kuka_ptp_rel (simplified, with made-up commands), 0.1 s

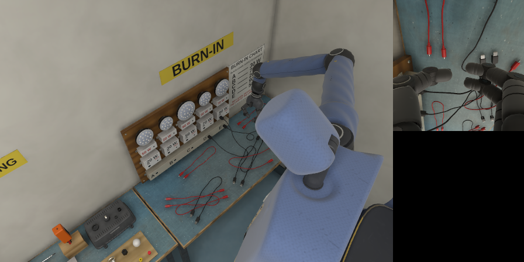R joints 72 78 -100 80 -60 8 -83, 613 -771 115, 4 13 -99, -100 8 -3, 22, tips 0 -23 159, 15 21 160, -15 21 160. Torso joints 921. Base. Camera 8 395 1424, 47 -50 -73, -78 -61 -8

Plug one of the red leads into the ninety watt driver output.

PTP_REL {A1 -0.38, A2 -1.65, A3 -0.48, A4 -2.53, A5 0.48, A6 1.09, A7 -4.27}
GRIP(21.9)
